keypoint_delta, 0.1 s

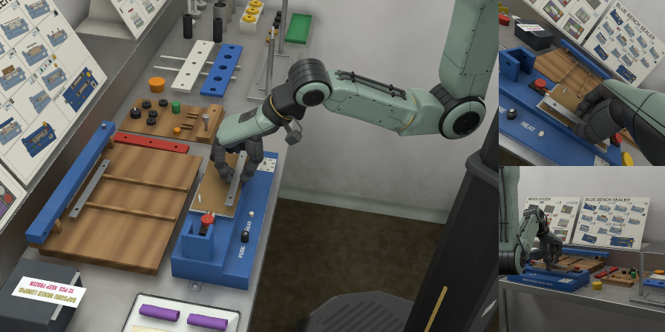R 6 757 864, -1 100 -1, -98 0 18, 11, tips 19 41 148, 31 71 150, 8 71 149, -14 52 67. Base. Camera 855, 3 65 76, 100 -4 0

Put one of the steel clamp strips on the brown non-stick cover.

R500503499489500502510500498t502518494i498490496m500492497r500500500 B500500500
